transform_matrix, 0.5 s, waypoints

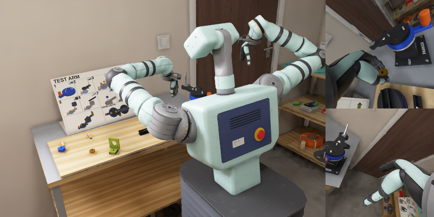R 340 -363 322, 0 0 -100, 91 -42 0, 81, tips 12 -10 103, 18 89 104, 3 89 105. L 537 -71 162, -1 1 -100, -64 76 1, 21, tips 13 -22 105, 20 -55 106, 6 -55 105. Base. Camera -638 628 692, 80 -43 -41, -49 -87 -5
right matrix: 0.424 0.906 -0.001 0.340 0.906 -0.424 0.000 -0.363 0.000 -0.001 -1.000 0.322; gripper: 0.081; thumb: 0.012 -0.010 0.103; index: 0.018 0.089 0.104; middle: 0.003 0.089 0.105
left matrix: -0.764 -0.645 -0.007 0.537 -0.645 0.764 0.006 -0.071 0.002 0.009 -1.000 0.162; gripper: 0.021; thumb: 0.013 -0.022 0.105; index: 0.020 -0.055 0.106; middle: 0.006 -0.055 0.105
base: 0.000 0.000 0.000

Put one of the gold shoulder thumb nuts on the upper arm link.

right matrix: 0.424 0.906 -0.001 0.340 0.906 -0.424 0.000 -0.364 0.000 -0.001 -1.000 0.322; thumb: 0.012 -0.010 0.104; index: 0.018 0.088 0.104
left matrix: -0.850 -0.526 0.002 0.540 -0.526 0.850 0.003 -0.195 -0.003 0.001 -1.000 0.186; gripper: 0.018; thumb: 0.013 -0.023 0.105; index: 0.019 -0.054 0.105; middle: 0.006 -0.054 0.105
